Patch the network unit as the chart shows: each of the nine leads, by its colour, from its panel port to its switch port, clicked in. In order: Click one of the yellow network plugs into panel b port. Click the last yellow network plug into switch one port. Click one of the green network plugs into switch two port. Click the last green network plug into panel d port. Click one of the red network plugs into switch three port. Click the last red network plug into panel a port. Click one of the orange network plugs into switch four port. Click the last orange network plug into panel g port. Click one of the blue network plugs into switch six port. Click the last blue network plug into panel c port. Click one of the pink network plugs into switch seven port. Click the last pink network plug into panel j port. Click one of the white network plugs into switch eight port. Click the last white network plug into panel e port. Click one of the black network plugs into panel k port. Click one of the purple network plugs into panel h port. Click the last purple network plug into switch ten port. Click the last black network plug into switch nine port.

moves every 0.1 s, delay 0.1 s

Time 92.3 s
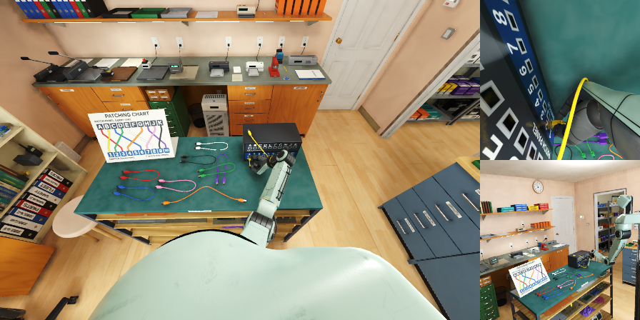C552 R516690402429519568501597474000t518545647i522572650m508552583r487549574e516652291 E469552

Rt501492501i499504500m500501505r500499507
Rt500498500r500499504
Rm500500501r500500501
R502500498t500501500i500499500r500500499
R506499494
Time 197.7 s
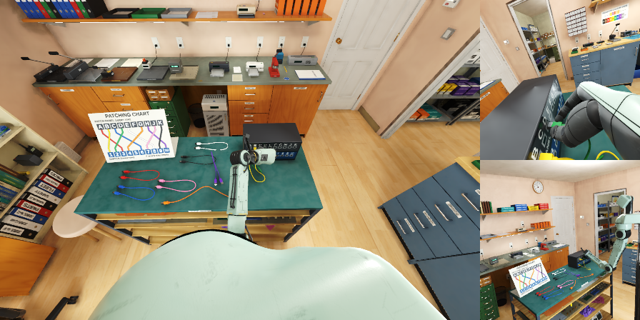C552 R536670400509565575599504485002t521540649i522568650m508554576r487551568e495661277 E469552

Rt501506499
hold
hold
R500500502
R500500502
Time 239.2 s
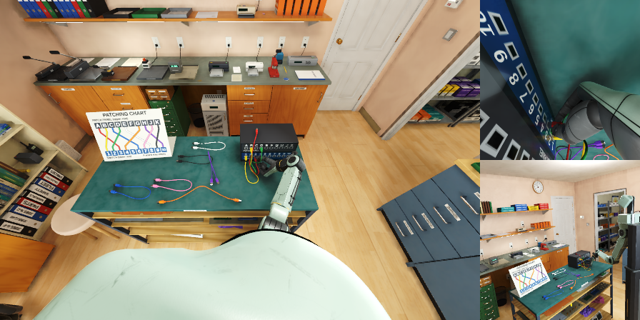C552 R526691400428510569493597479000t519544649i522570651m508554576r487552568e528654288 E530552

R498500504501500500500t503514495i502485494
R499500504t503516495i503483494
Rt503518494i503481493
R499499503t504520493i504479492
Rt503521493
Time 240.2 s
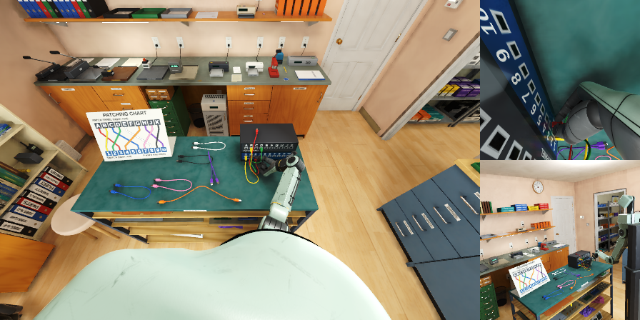C552 R526691402428509569493598480000t517545648i521570651m508554576r487552568e528654288 E530552

hold
hold
R498500502
R499500500
hold
hold
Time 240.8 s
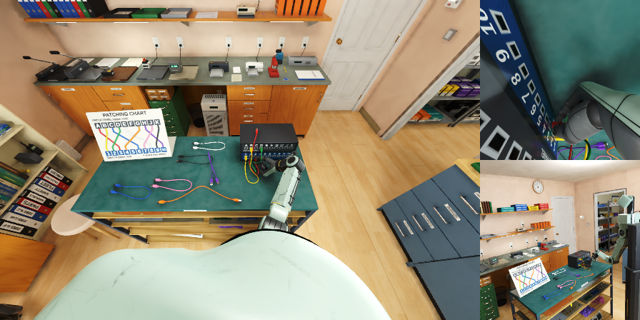C552 R526691401428509569493598480000t518545649i521570651m508554576r487552568e528654288 E530552

hold
Rt503516495i503483494
Rt501505498i501494498
Rt500499500i500501500
hold
Ri500501500
R499500500t500499500
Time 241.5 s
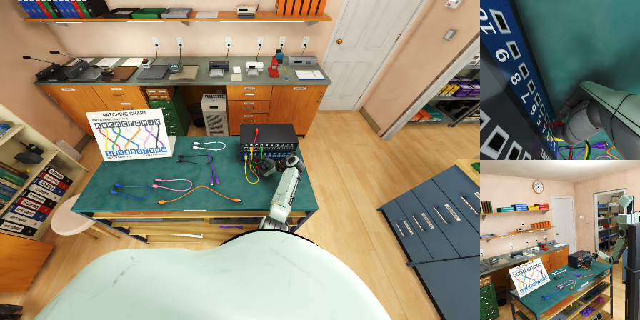C552 R526691401428509569493598480001t517543649i521571651m508554576r487552568e528654288 E530552

Rt500497500i499503500
Rt501493499i499506499m500499503r500498503
Rt502494500m500500505r500497507
Ri500502500m500497507r500497508
Rt501499500m500499508r500499507
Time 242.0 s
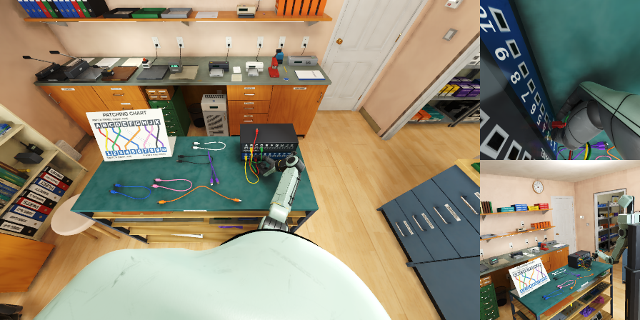C552 R525691401428509569493598480009t519537648i521577650m508553580r487549573e528654288 E530552

Rm500501505r500500505
Rm499502504r500500503
R500499499500500499500m499500503
R500499499501500498500m500500502r500500501
R499499498501500497500m500500502
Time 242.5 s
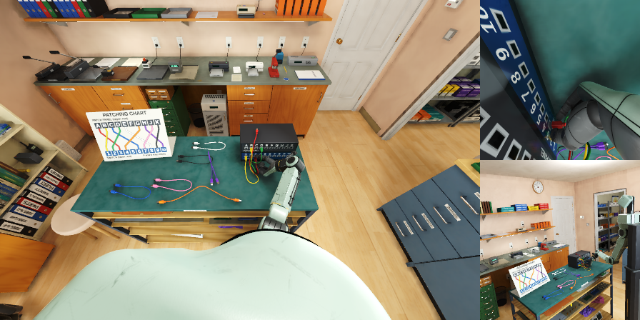C552 R525691401429509569494598481009t519536648i521576651m508552588r487549579e527654287 E530552

R499499497501500496500
R499499498501500496500
R499499498501500497500
R500500499501500498500
R500500500
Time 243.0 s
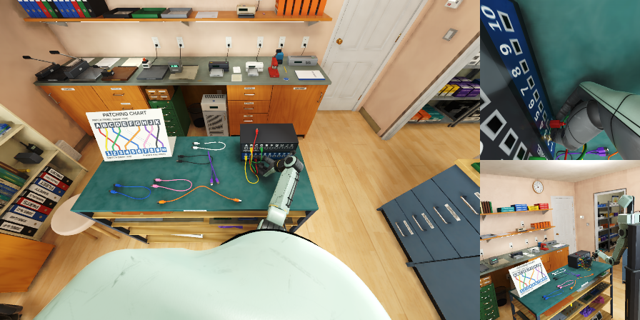C552 R525691400429512569500598482009t519536648i521576651m508552589r487549580e526656285 E530552

hold
hold
Rt500501500i500496499
Rt500504500i500493499
hold
Rt500504500i500496500
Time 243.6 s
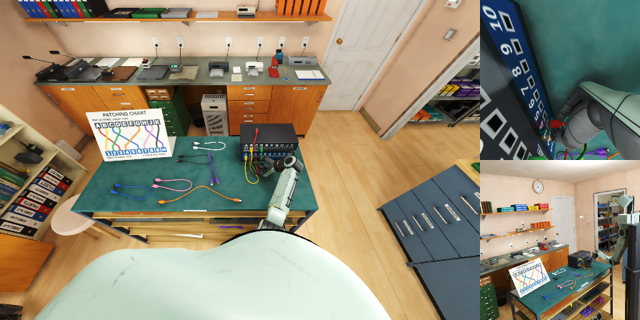C552 R525691400429513569500598483006t519538648i521573650m508552589r487549580e525656285 E530552

Rt500503500i500501500
Rt500503500
Rt500504500
Rt500504500
Rt501510497i502488497m500500498r500500499
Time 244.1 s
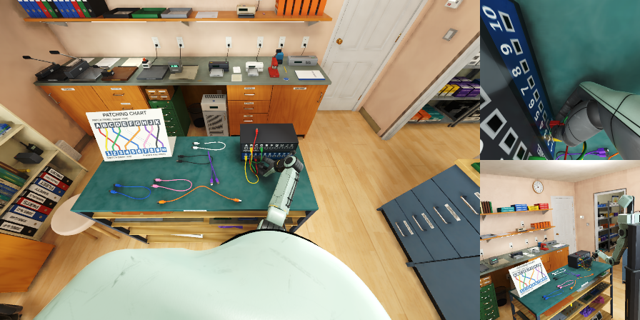C552 R525691400429512569500598483001t519542649i521572650m508553590r487549580e526656285 E530552

Rt503522491i504476491m500500496r500500496
Rt504532486i506467485
Ri506468485m500500496r500500496
Rt504531486m500500496r500500497
Rm500500496r500500497
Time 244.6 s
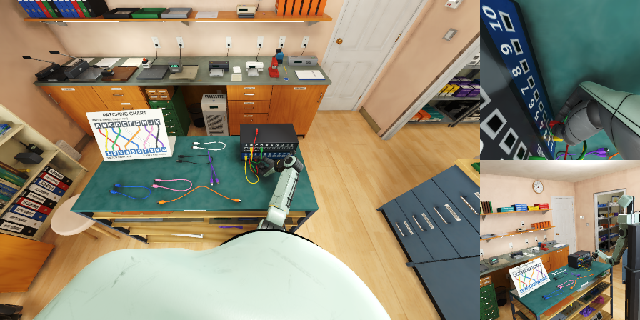C552 R525691400429513569500598483000t519545648i522569650m508553585r487549575e526656285 E530552

Ri506468485m500500496r500501497
hold
Rt504531486m500500496r500501497
hold
R499499502497500500500m500500497r500501497
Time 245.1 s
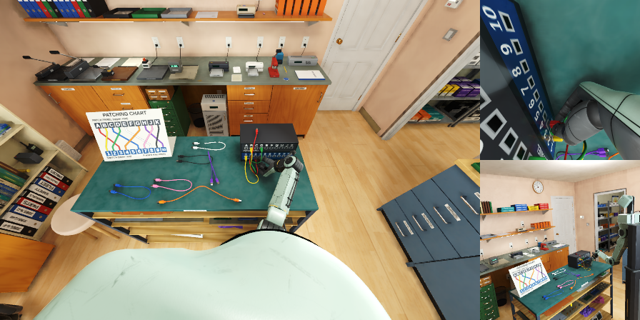C552 R525691400429513569500598483000t519545648i522569650m508553579r487550571e526656285 E530552

R499498505495500500500m500501498
R499498507495500500500
R499498509495499500500
R500498510495495500500
R501498511494495500500
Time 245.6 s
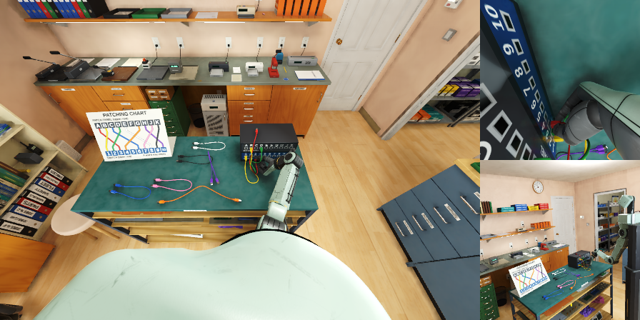C552 R525691402429518568500597475000t517546647i521570650m508554576r487551568e527654290 E530552

R498498510495500500500
R495497509497506499500
R493497507500509498500
R494498507501507498500
R497499509501500500500
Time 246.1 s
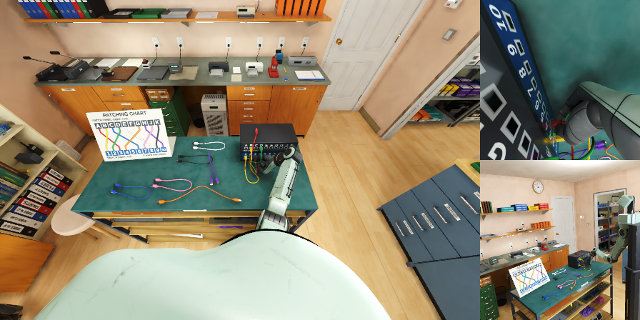C552 R525690403431523569500594467000t514548646i521571650m508554576r487551568e526652293 E530552

R499500510500494501500
R501499510499492501500
R501498509500493500500
R498498507501500499500
R495498505502506499500
